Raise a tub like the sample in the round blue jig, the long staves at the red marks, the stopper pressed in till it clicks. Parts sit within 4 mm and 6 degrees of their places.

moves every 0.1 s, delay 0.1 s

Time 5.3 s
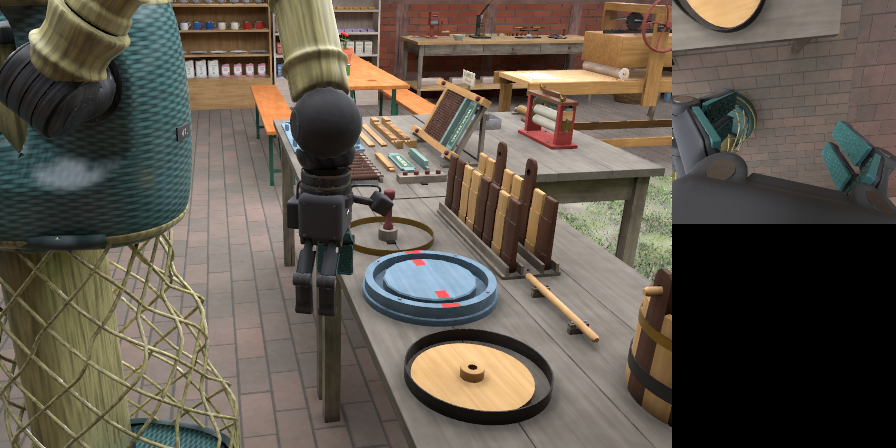C521 R502603446500600500481500402112e470450512

hold
B500500497
B500500491
B501500482
B502500472
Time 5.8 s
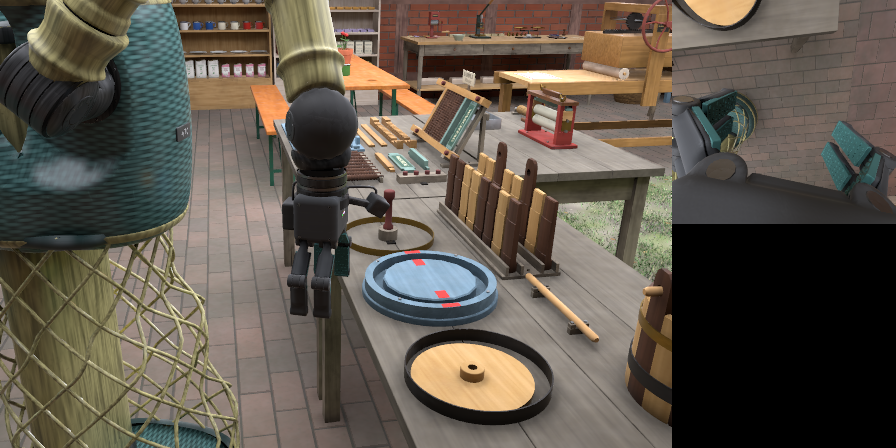C521 R499603444500600499479500402112e469450511

R499500499 B502500463
B502500455
B503500448
R499499500 B503500441
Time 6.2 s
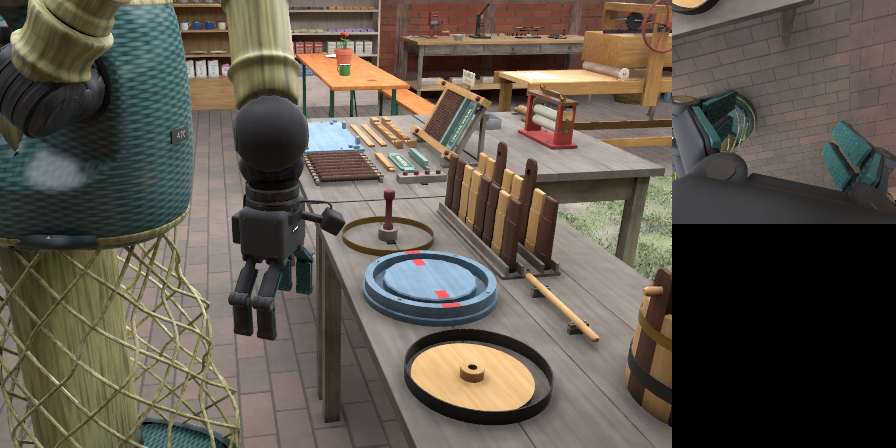C521 R483603430500600500468500405112e462450501

R499500500 B503500435
B504500429
B504500425
B504500422
